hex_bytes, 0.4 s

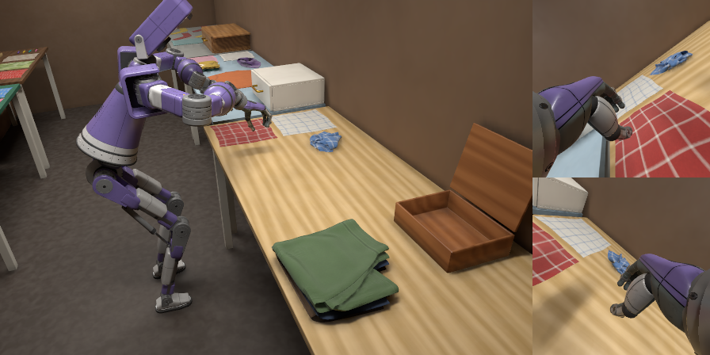R -67 667 1644, 15 99 8, 87 -17 46, 40, tips 15 19 124, 21 74 126, 4 74 126, -12 75 122. L -186 684 1959, 37 93 9, -90 38 -21, 40, tips 15 -19 124, 21 -75 125, 4 -75 125, -13 -75 121. Base. Camera 820, -3 49 87, 100 5 0

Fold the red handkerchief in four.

80080080080080080096480080080080080080080080080080080080080080080080080080093080080080080080080080080080080080080087F9F57CE
